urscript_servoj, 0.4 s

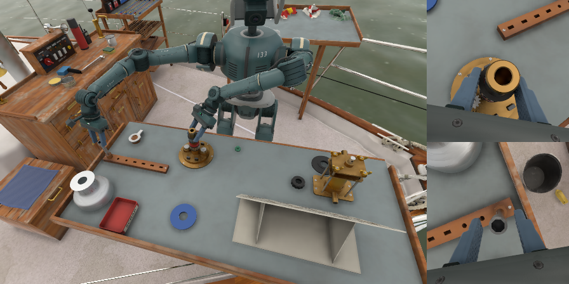R joints 101 59 -110 49 -79 72 -2, 563 -578 1022, 25 -5 -97, -17 -98 1, 44. L joints 111 -6 -114 100 -120 47 86, 438 -177 1023, 52 -43 -74, -64 -77 -1, 45. Torso joints 435. Base. Camera 1048 118 1724, -63 -21 -75, -26 96 -5
servoj([1.7705, 1.0381, -1.9143, 0.8557, -1.3828, 1.2490, -0.0326]) # right
rq_move(153) # right
servoj([1.9401, -0.0988, -1.9968, 1.7370, -2.1022, 0.8257, 1.4932]) # left
rq_move(151) # left
set_torso([0.435])
set_base([0.000, 0.000, 0.0000])

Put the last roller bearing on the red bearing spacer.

servoj([1.7621, 1.0384, -1.9150, 0.8553, -1.3803, 1.2404, -0.0335]) # right
servoj([1.9124, -0.1083, -2.0168, 1.7318, -2.1445, 0.8216, 1.5201]) # left
rq_move(166) # left
